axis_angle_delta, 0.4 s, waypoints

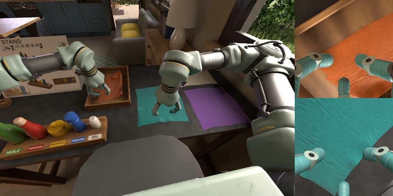R 381 -137 69, 13 0 -99, -99 1 -13, 61, tips 0 -38 147, 33 19 147, -34 19 147. L 569 162 43, 17 -1 -99, 99 -1 17, 36, tips 0 26 146, 23 -13 146, -23 -13 146. Base. Head -10 48. Camera 103 -14 471, 65 -12 -75, -17 -98 0

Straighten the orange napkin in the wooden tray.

right position: 0.0 0.0 0.0; gripper: 6.0; thumb: 0.0 0.0 0.0; index: 0.0 0.0 0.0; middle: 0.0 0.0 0.0
left position: -0.2 0.0 -2.0; rotation: -0.98 0.19 -0.02 1.0; thumb: 0.0 0.0 0.0; index: 0.0 0.0 0.0; middle: 0.0 0.0 0.0
base: 0.0 0.0 0.0
head: -0.1 0.0
